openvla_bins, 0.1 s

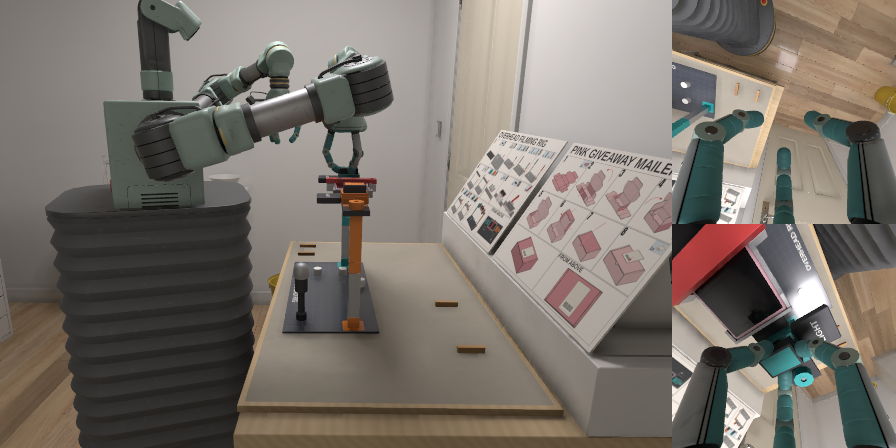R 27 -137 1166, -1 97 26, -48 -23 85, 29, tips 0 -22 144, 18 11 144, -21 13 144. L -172 -265 1466, -1 97 25, -76 -17 63, 53, tips 0 35 146, 29 -18 146, -29 -17 146. Base. Camera 455, 1 -97 -25

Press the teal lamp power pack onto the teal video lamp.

128 129 129 128 128 128 25 128 128 128 128 128 128 128 128 128 128 128 128 128 128 128 95 128 128 128 128 128 128 128 128 128 128 128 128
